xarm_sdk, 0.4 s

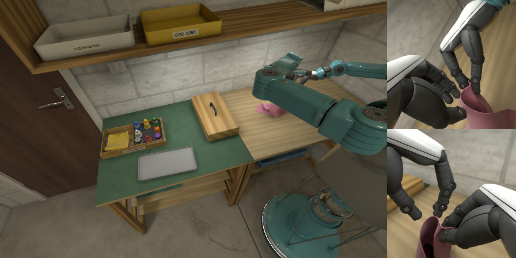R 559 -31 978, -16 66 -73, 97 23 0, 0, tips 15 41 125, 22 50 126, 4 47 125. L 560 9 1004, -5 -7 -100, -77 64 0, 17, tips 15 -31 124, 22 -62 126, 4 -65 126. Base. Camera -118 705 1609, 65 -13 -75, -26 -96 -6
right.set_servo_cartesian([558.8, -30.8, 977.9, -179.8, -42.7, 103.2])
right.set_gripper_position(0)
right.move_thumb(15.4, 40.9, 125.0)
right.move_index(22.2, 50.2, 125.5)
right.move_middle(3.6, 46.8, 124.8)
left.set_servo_cartesian([560.3, 8.8, 1004.4, -179.7, -5.1, -130.0])
left.set_gripper_position(150)
left.move_thumb(15.1, -31.5, 124.4)
left.move_index(21.6, -62.4, 125.8)
left.move_middle(4.1, -64.6, 126.5)
base.move(0.0, 0.0, 0.0)

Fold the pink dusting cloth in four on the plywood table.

right.set_servo_cartesian([558.8, -31.7, 977.9, -179.8, -42.7, 103.2])
right.move_thumb(18.2, 67.4, 113.6)
right.move_index(19.0, 33.3, 117.7)
right.move_middle(4.8, 40.6, 121.5)
left.set_servo_cartesian([556.6, 12.7, 1007.3, -179.8, -5.1, -130.0])
left.set_gripper_position(236)
left.move_thumb(15.4, -24.6, 124.6)
left.move_index(20.7, -69.6, 125.4)
left.move_middle(4.6, -69.1, 125.6)
base.move(0.0, 0.2, 0.0)
